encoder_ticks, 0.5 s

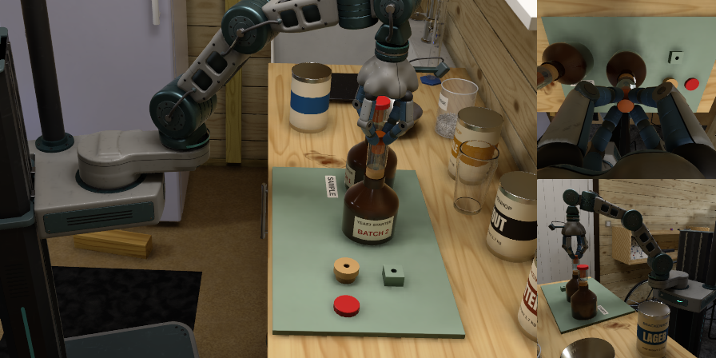R joints 7 31 29 50 1 101 110, 564 -287 248, 0 1 -100, -86 -51 0, 20, tips 0 -19 157, 17 0 157, 0 20 158, -22 0 157. Torso joints 596. Base. Camera 31 -1419 938, 22 81 -55, 97 -25 3
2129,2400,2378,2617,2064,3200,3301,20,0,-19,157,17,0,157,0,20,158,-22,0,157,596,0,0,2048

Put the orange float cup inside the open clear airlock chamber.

2129,2401,2380,2618,2063,3199,3301,31,0,-23,157,22,0,157,0,26,158,-26,0,157,595,0,0,2048
